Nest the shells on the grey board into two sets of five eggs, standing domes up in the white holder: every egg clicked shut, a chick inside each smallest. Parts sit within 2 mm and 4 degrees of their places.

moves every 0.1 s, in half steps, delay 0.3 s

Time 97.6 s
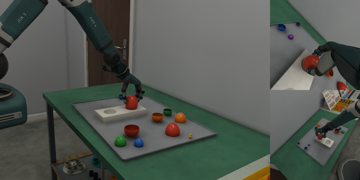C516 R495588525500600500583500556048t515514624i524577626m506578625e426468473

hold
Rt501519497i499491498m500491498
Rt500506500i500497500m500497500
Rt500499500i500501500m500501500
Rt500497500i500504500m500503500
Rt500495500i500506500m500505500
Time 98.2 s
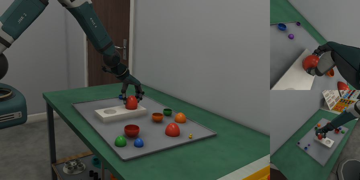C516 R495588525500600500583500556049t515514624i524577625m506578625e427468473

Rt500494500i500508500m500508500
Rt500496500i499505500m500505500
Rt500499500
R500498500
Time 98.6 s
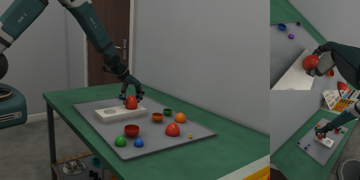C516 R495588525500600500583500556058t515509624i525582626m506582625e427468473

R500490500
R500478500
R499464498
R499458498
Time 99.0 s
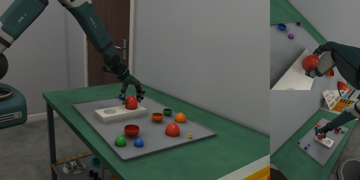C516 R495588525500600500583500556064t515507624i524586626m506586625e426468473

R500464500
R500478500
R500490500
hold
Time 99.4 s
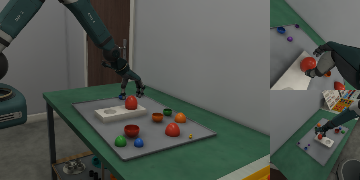C516 R495581525500600500583500556064t515507624i524586626m506586625e422465471

hold
hold
Ri500501500m500498500
Rt500495501i498507501m499487496
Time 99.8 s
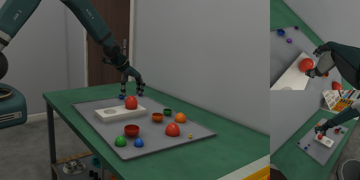C516 R495579525500600500583500556064t515507624i524586626m506586625e422464470

Rt500488500i495513500m499469480
Rt500483499i494514499m500461458
Rt500486498i494512497m501473456
hold
Ri498504499
Rm500499496
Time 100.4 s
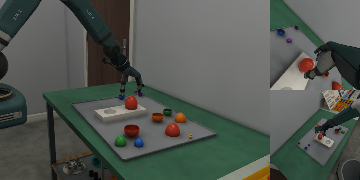C516 R495579525500600500583500556066t515493624i518600625m505548595e422464470

hold
R503498498500500500500t500515502i499488502m500500499
R509490492500502500500t500517499
R521482480500506500500t500516496i500487501
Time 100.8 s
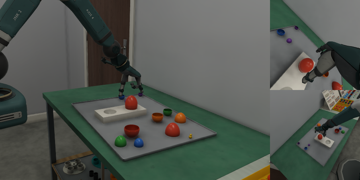C516 R495579525500600500583500556071t515488623i516606624m506543574e422464470

R534482464500510500500t500511490i500489492
R552486447500514500500t501511484i500489488
R567494430500518500500t501510487i501489483
R577498419500522500500t501512492i501490489
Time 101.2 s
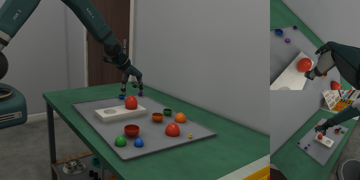C516 R498576522500600500584500554046t515506621i515592625m506544574e422463468

R583498413500522500500t501510497i502490494
R584500412500522500500t501512499i501490499
R583500410500520500500i501488500
R581502411499520498500i501495500
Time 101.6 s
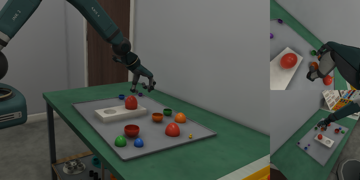C516 R512575508500600500591500542025t516520607i516576608m506544574e428466464

R581504411499518498500i501495500
R581510411499518498500t500496500i500498499
R581518411500518500500t500498499i501493498m500500498
R577526416500518500500t500502500i500499500m500500501
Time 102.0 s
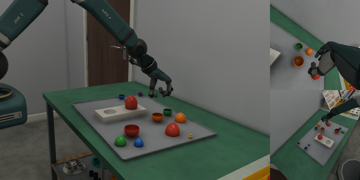C516 R529575491500600500596500528010t517530607i518565608m506544574e436470459

R572538422499514498500t500503499i500496499m500500499
R562550433499512498500t500501500i499502501m500500501
R543556452501508497500t501501500
R525552472501506497500
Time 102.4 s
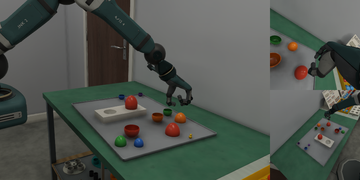C516 R546579474499600500599501516008t517529606i518561607m506543574e447480453

R510540486t500501500i500501500
R503526493
hold
hold
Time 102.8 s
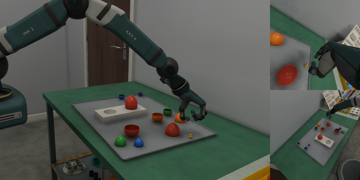C516 R554590466500600500599500510007t518531606i518563608m506543574e454488451

hold
R498508501
R498516501
R498526501
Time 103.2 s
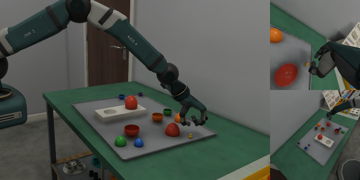C516 R554592466500600500599500510007t517531606i518563608m506543574e454489451

R500532500
R500532500
R500526500
R500518500
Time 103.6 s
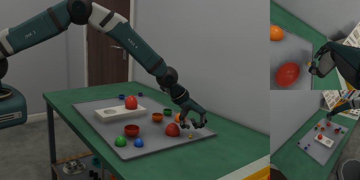C516 R554597466500600500599500510007t517531606i518563608m506543574e456491451

R500510500
hold
hold
hold
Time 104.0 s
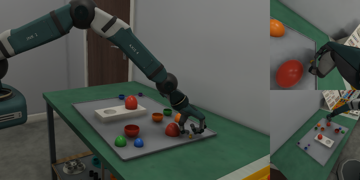C516 R554601466500600500599500510007t517531606i518563608m506543574e457494451

Rt500505500i500495500
hold
Ri500495500
Ri501495500
Ri501495500
Rt500496500i501495500
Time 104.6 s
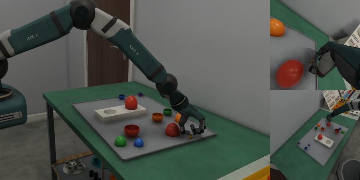C516 R554601466500600500599500510001t517535606i518559608m506543574e457494451

Rt500498500i500499499
Rt500502499i500497498m500500499
Rm500500497
Rt500504500i500497500m500500501
